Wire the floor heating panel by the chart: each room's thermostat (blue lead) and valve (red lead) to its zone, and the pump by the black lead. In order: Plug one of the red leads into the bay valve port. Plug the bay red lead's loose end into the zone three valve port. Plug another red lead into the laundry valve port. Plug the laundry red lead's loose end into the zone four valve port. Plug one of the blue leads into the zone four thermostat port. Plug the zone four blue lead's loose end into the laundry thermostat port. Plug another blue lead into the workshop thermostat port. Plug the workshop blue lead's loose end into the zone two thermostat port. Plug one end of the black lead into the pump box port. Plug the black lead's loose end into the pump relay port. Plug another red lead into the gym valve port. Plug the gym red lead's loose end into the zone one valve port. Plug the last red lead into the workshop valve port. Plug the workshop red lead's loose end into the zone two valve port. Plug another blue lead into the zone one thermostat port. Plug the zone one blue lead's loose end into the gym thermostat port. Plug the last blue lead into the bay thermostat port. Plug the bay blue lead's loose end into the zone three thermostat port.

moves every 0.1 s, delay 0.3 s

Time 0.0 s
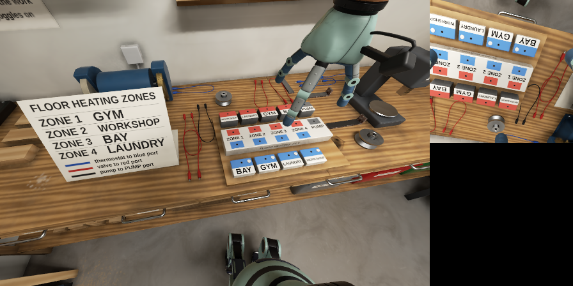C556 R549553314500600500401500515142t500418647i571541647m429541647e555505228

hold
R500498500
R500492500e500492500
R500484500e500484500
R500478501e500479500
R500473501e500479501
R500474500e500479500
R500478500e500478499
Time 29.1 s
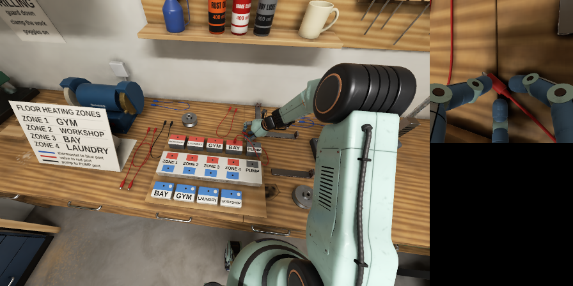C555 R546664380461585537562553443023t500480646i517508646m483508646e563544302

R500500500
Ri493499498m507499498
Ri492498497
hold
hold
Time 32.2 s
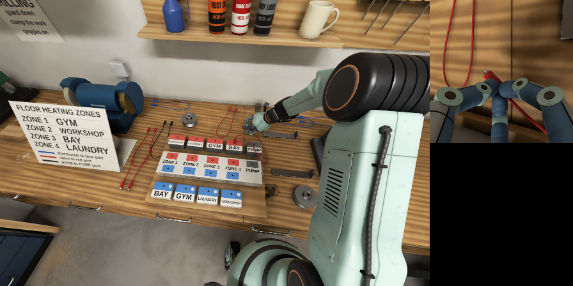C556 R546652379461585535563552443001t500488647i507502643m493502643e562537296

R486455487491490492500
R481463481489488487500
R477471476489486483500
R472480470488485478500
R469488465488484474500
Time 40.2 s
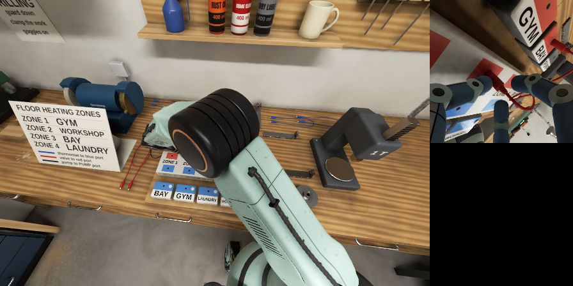C556 R496644332573568511568427508025t500480646i518510646m482510647e501544283

R490489498
R486484498
R481479498
R478475497500499500500
R481475500499496502500
R487477504499491503500
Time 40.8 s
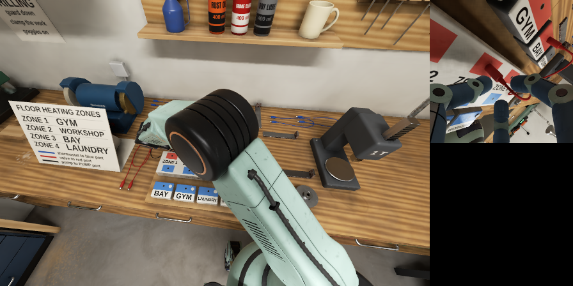C556 R492639331572568511568427508025t500480646i518510646m482510646e500543281

R495480511498484506500
R503483518497477509500
R512487525495469512500
R517490529493464513500
R518493531491462512500
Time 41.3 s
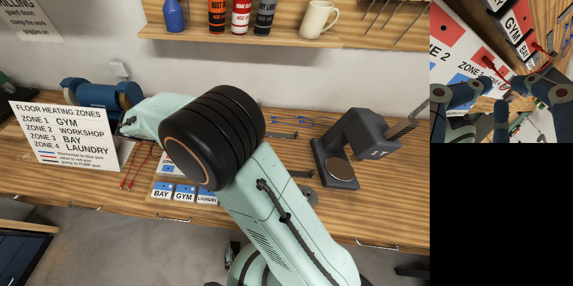C556 R484627333567572519569431519025t500480646i518510646m482510646e502537276

R517497531489461511500
R516502530488460509500
R515505530489460507500
R514507530489460504500
R513509530489460502500
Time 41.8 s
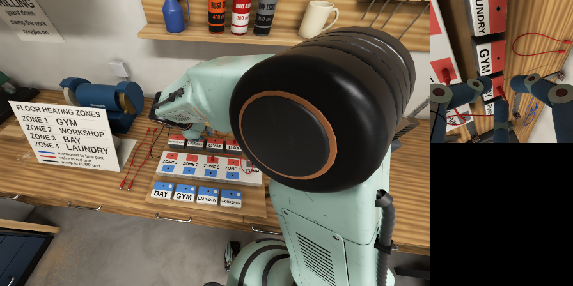C556 R491623349529587539552451570024t500480646i518510646m482510646e522521271

R512511529488460501500
R512511530488460499500
R511511531489459497500
R510512530489458495500
R510512530490458494500
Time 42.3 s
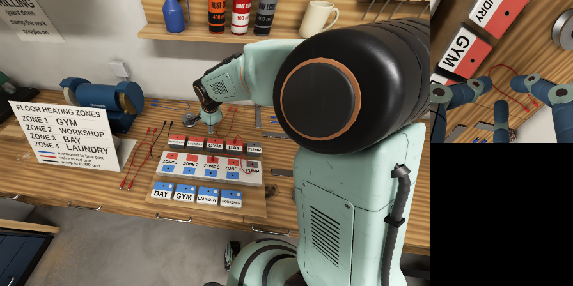C556 R497627364497596527491473596024t500480646i518510646m482510646e533524280

R510512529491459492500
R510512529493459491500
R510512529495459490500
R510512529497459489500
R509512529498460488500
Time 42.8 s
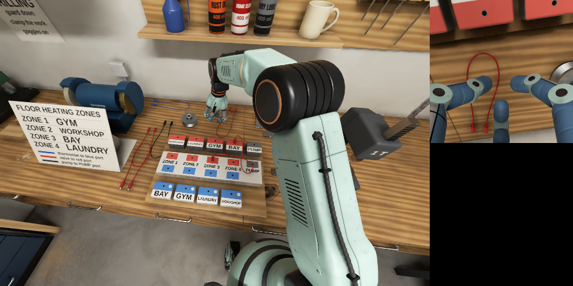C556 R503633379496600502425495565024t500480646i518510646m482510646e532543300

R509511529500460487500
R510511529502459487500
R511509530505459487500
R512508531507460488500
R513506533509460488500
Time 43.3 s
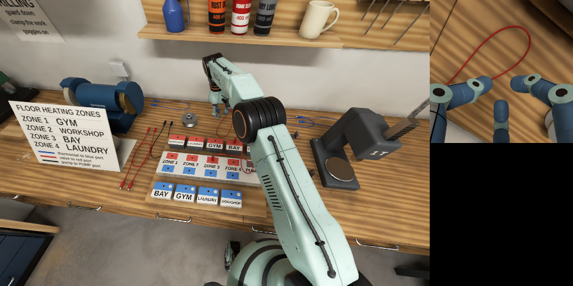C556 R510639395516599499401516496024t500480646i518510646m482510646e527571313

R514504534510460489500
R513506531511463491500
R512508527511468494500
R508510520509475496500
R505511513506483498500
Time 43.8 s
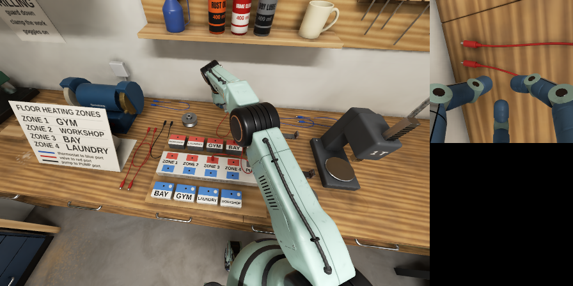C556 R518644412528592527435539435024t500480646i518510646m482510646e527573313

R502510507504491499500
R501508503
R500505501501499500500
hold
hold
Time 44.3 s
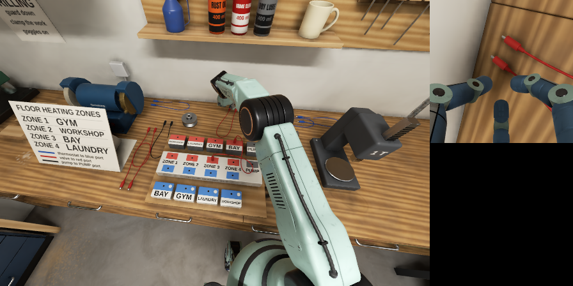C556 R522649422520585548467552421024t500480646i518510646m482510646e531568313

R503506504
R506514510
R508522514
R508526514
R505523510501500500500
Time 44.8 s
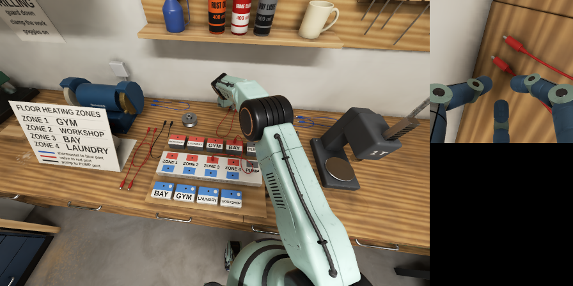C555 R522651423520585549468553421024t500480646i518510646m482510646e532569314

R502518505
R500511501
R500506500
R500503500
Rm500501501
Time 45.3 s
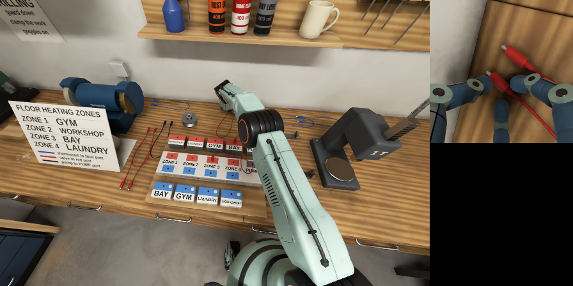C556 R525662429520585549468553421024t500480646i518510646m482510646e533583317

Ri500502501m500502501
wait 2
R500504501m500503501
Ri499503501
R500505500
Ri500504502m499504502
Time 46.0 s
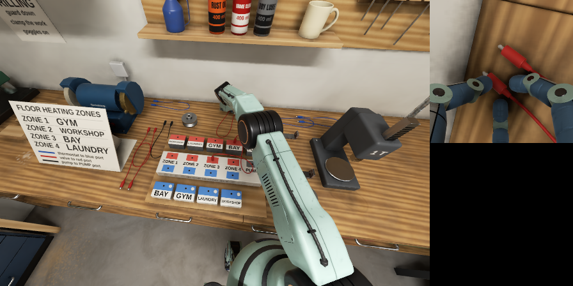C555 R525663429520585549468553422023t500480646i517509646m483509646e533584318

hold
hold
Ri486493494m514493494
R501505501i483492491m517492491
Ri486493492m514493492
Ri490496494m510496494
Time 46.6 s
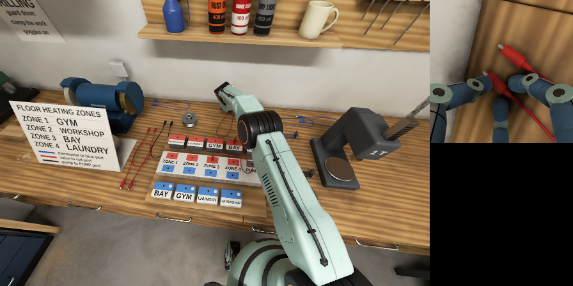C555 R525663429520585550468553422022t500480646i517508646m484508646e533584318

Ri489497494m509498495
Rt500502500
Ri489498494m508499496
hold
hold
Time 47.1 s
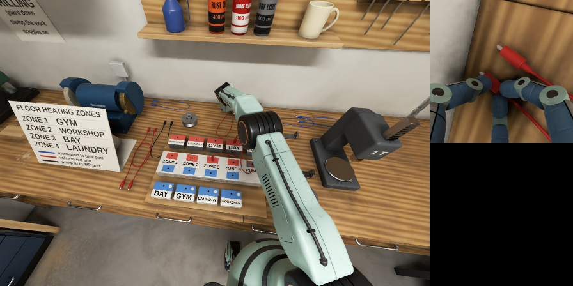C556 R525664429520585549468553422010t500479647i508502642m492502642e533585318

R500495500
R500488500
R500480500
R500477500
R500485499
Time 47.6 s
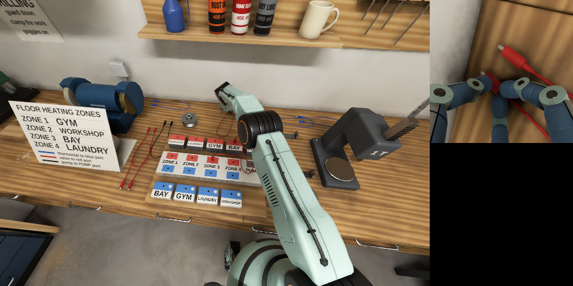C556 R525663429520585549468553422009t500480647i508502642m491503642e533584317

hold
hold
hold
Rt500491500
hold
hold
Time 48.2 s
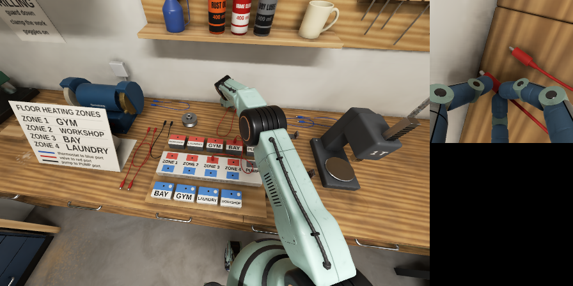C556 R525656429520585549468553422007t500481647i507502642m492502642e533579316

hold
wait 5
Rt500507500
hold
hold
hold
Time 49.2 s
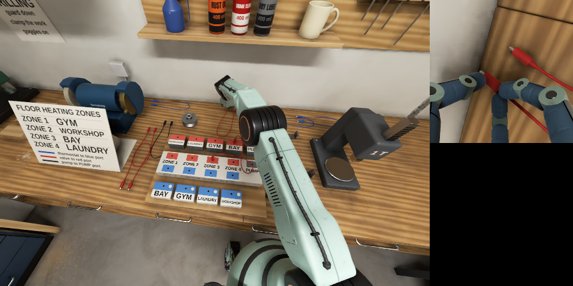C556 R525656429520585549468553422013t500472647i507502642m492502642e533579317

hold
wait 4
Rt500508500i485493489m516493489
hold
Rt500508499
Rt500511498i484495489m515496490
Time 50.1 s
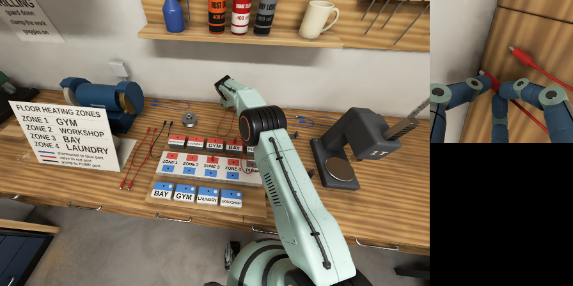C556 R525656429520585549468553422008t500479647i507502642m492502642e533579317

Rt500514496
Rt500517494
Rt500515492
hold
hold
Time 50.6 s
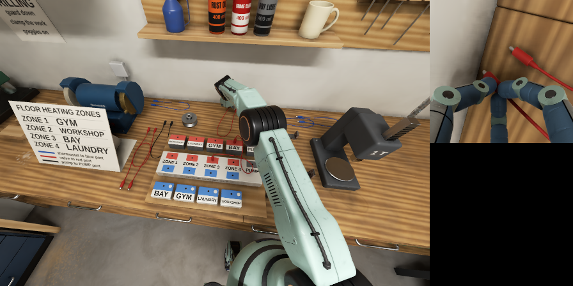C556 R525656429520585549468553422003t500486648i507501642m492501642e533579317

hold
R499497499500501500500
R498494497499503500500
R494490491497508501500
R491488485495514503500
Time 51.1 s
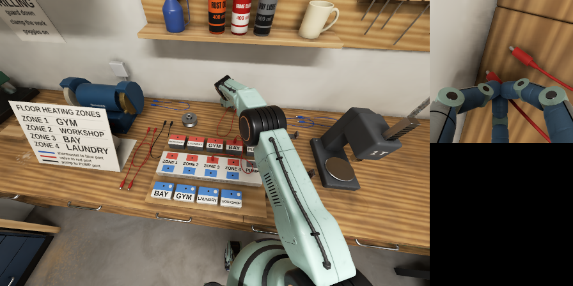C556 R525656429520585549468553422001t500491646i507503642m492503642e533579317

R487486477493521504500
R484485470491526506500
R480486465490531508500
R480487463490533509500
R479486461490534511500
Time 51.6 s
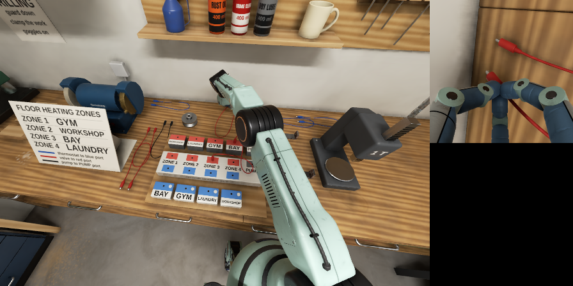C556 R522651422525588539451547427001t500491646i507503642m492503642e530578316

R478484459492534513500
R477482459494534514500
R476480459495533514500
R475480459497533515500
R474479458499534515500
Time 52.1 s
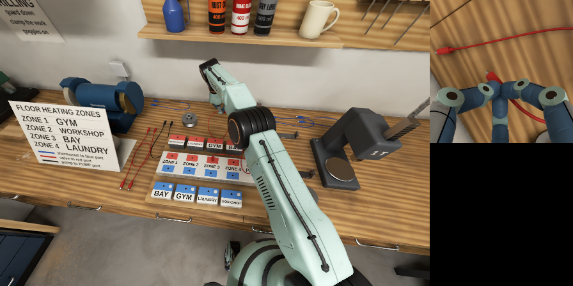C556 R510643402521597510410524464000t500491646i507503642m492503642e525575313

R475478457500534515500
R475479458502533515500
R474479458505533515500
R474479458507533514500
R475479457508533512500
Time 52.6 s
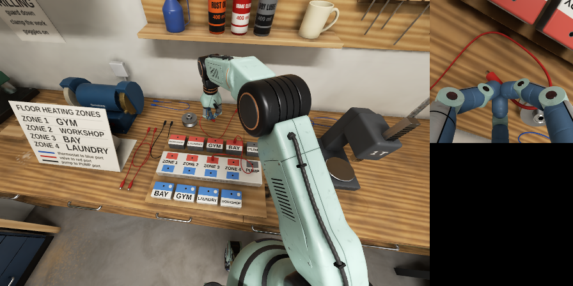C556 R496633380497600502403497523000t500491646i507503642m492503642e528546301

R474480458509533511500
R478484466510531510500
R482489474510530508500
R488495485510529506500
R493500497510528505500
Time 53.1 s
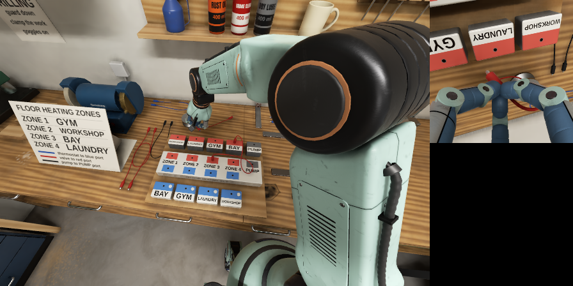C556 R481622358481595525438469572000t500491646i507503642m492503642e531522276

R498506507511527504500
R502514514511527503500
R504520518510525502500
R504525517509520500500
R503526511506513499500
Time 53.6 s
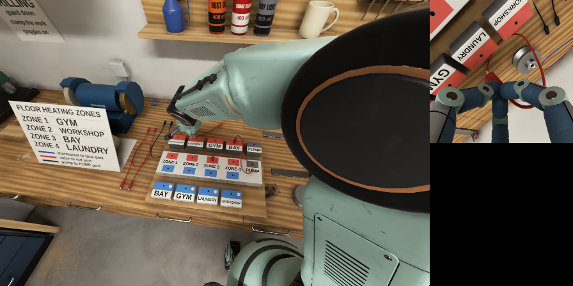C556 R476619353491585551484448584000t500491646i507503642m492503642e528517267

R502525505503506500500
R502521502501502500500
R501515501
R500509500
R500504500
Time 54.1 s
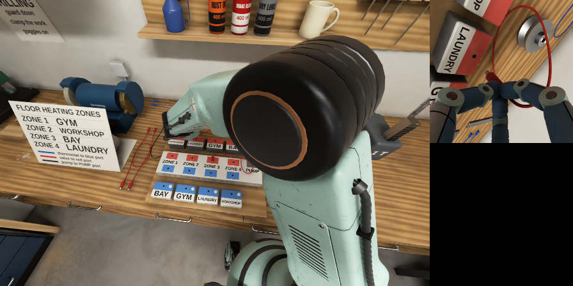C556 R477632360507578562510438577000t500491646i507503642m492503642e519525274

hold
hold
R501502499501500500500
R501505499502500501500
R501508498502500501500
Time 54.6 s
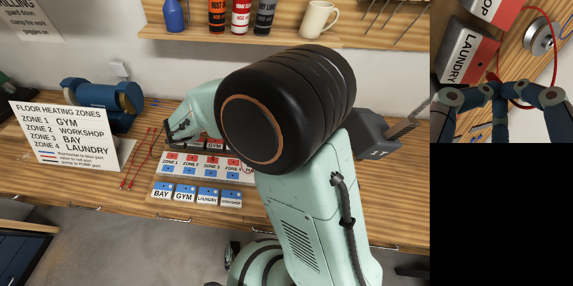C556 R478636360507578562510437577000t500491646i507503642m492503642e517527276

R501509498502500501500
R500508499
R500507500
R500505500
R500503500
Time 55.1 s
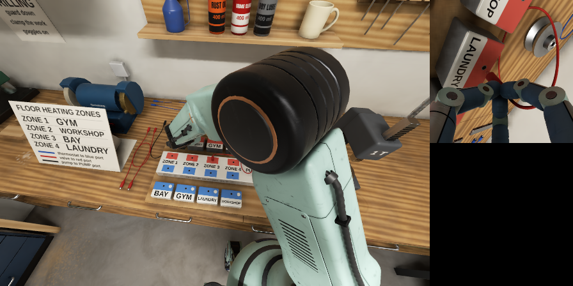C556 R478639360506576565511435575000t500491646i507503642m492503642e516528277

R500503500
hold
hold
R500503499
R500505499
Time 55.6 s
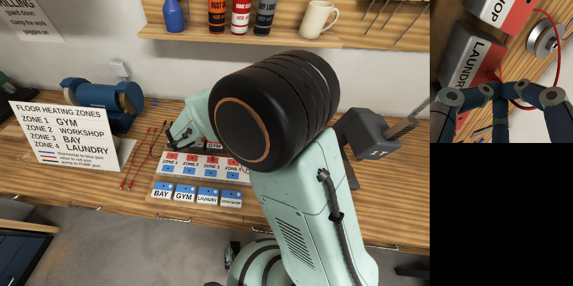C556 R478641360506576565511435575000t500492645i507503642m492503642e515529278

R500506499500500499500
R500507499
R500508499
R500508500
R500507500
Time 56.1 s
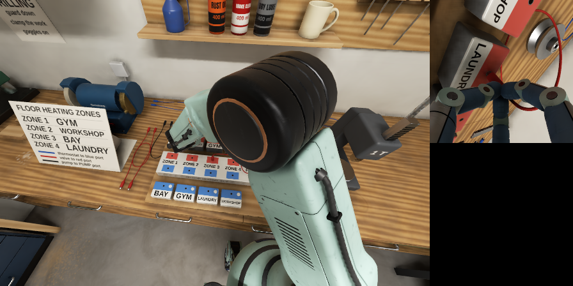C555 R478642360506575565511434575000t500493645i507504642m492504642e515530278

hold
hold
hold
hold
R501502501
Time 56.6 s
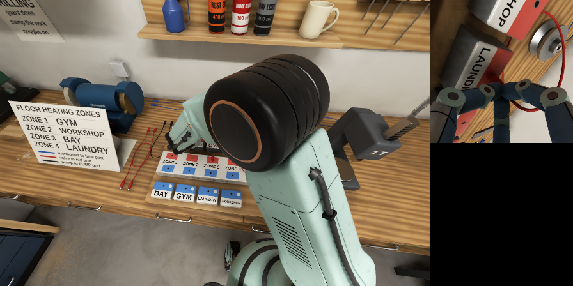C556 R478643359507575566511434574000t500494644i507505642m492505642e514530279

R501501501
R500500500
R500499500
hold
hold
Rt500486502i505503503m494504504
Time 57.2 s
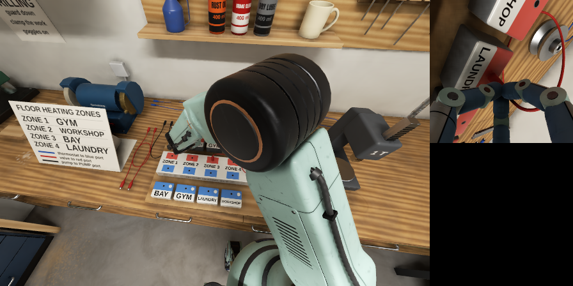C556 R478643359507575565511434575000t500493645i507504642m492504642e514530278

Rt500484502i513508505m488508505
Rt500483502i515509506m486509506
Rt500495501m491506503
Rt500501500i502501500m499501500
Rt500504500i498499499
Rt500502500
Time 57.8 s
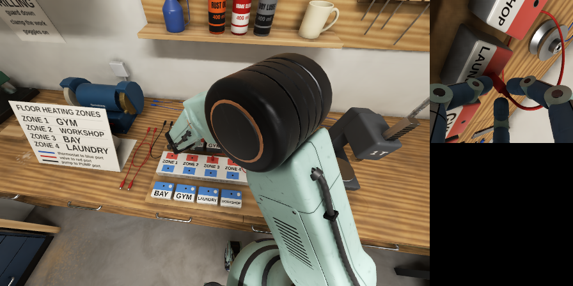C556 R478643359507576565511434575024t500478647i516509646m483510647e514530278

R500497498t500507497i490494496m510494496
R500493495t500502500i497499500m503498500
R499487491t500508497i491495496m509495496
R499482487t500498501i502501501m498501501
R499477483t500498501
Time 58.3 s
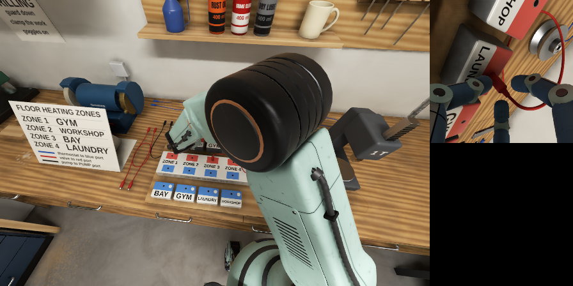C556 R478643359507576565511435575023t500481646i517510646m483510646e515530278

R499474482
R502474488499499499500
R507477497497498498500i501501501
R515483514496496496500m499501501
R522489530494493494500
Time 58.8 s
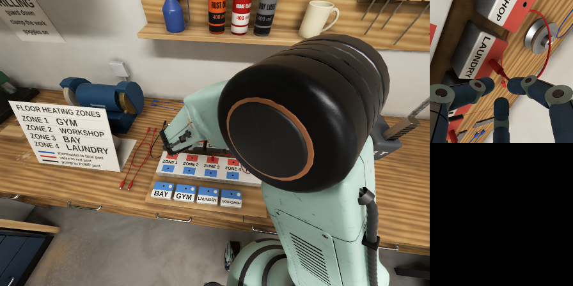C556 R477632352506575565511434575018t500482646i515508646m486508646e519523270

R529498543493492492500
R534504552492491491500
R536511556491490489500
R536515557491489489500
R537519557492489488500
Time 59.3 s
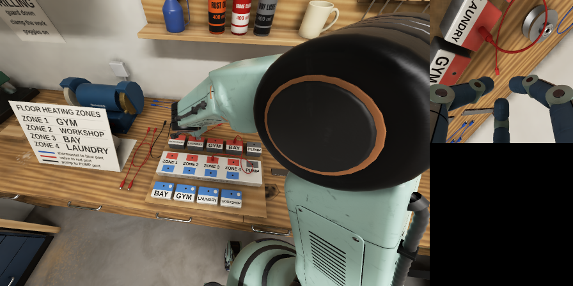C555 R487625362508580559498441581020t500482647i516509647m484509647e526521272

R537520556493490487500
R537521556494490487500
R537521555495490487500
R534521550497491487500
R529522543499492488500
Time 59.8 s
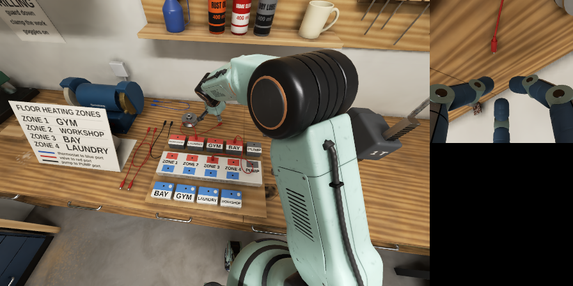C556 R507633391515587546472459587021t500482647i516509647m484509647e529536292

R521521531500494491500
R515518521501495494500
R508513511
R502509504
R499505501
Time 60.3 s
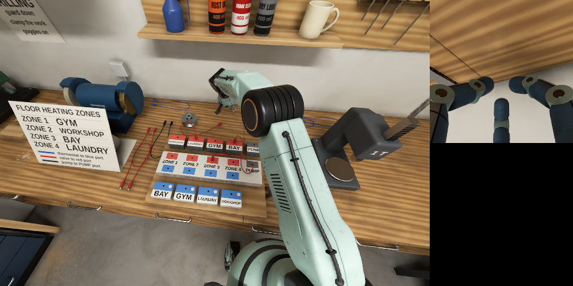C556 R524644415527586543452473584021t500482647i516509647m484509647e531560310

hold
hold
hold
R500497499t500498500i501501500m499500500
R499494499499498500500
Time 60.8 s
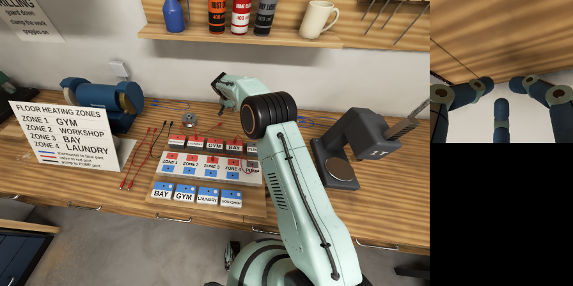C556 R527649418528585545450473582021t500482647i516509647m484509647e532565312

R497491497496494500500
R494490494493489500500i501500500
R490491490489481499500
R487493486485475498500
R484495483482470495500
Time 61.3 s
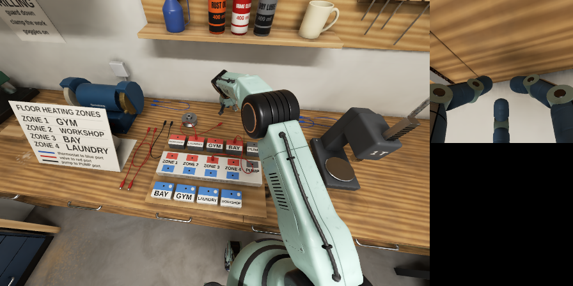C556 R525646417525587543444477580023t500480647i517510647m483509647e532563311

R482498482481467492500
R480500481482465489500
R480501481484464487500
R480500481486464485500
R480501481488464482500
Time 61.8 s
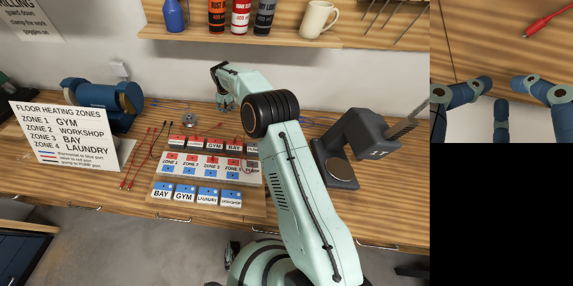C556 R517643408516595526410503544023t500480647i517510647m483509647e532563311

R481500481492464481500
R482501481495464481500
R484504482498469483500
R486508484499473485500
R490510489500480489500
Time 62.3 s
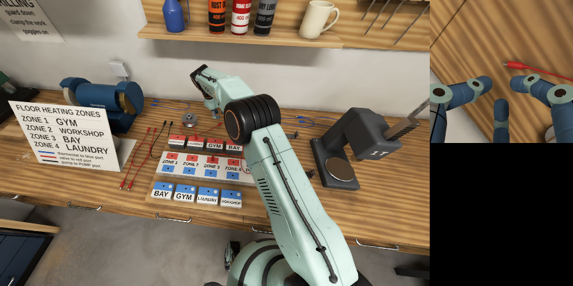C556 R507643398532593520410536476023t500480647i517510647m483509647e522565309

R494511493501487493500
R497511496501493497500
R499508498
R500504500
R500502500500500500500
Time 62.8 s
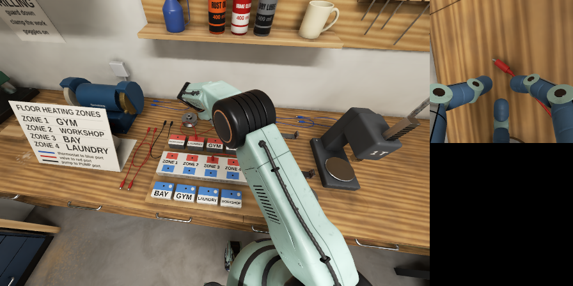C556 R501648392540585534435553445023t500480647i517510647m483509647e515558303

hold
hold
R503504502
R506510505
R510517509500499500500
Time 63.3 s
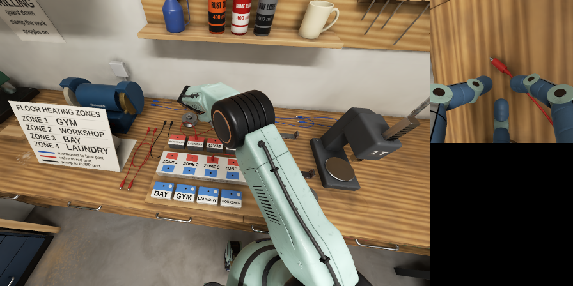C556 R501650392540585535436553444023t500480647i517510647m483509647e515558303

R512522511
R510521509
R506520505
R503515502
R501511501
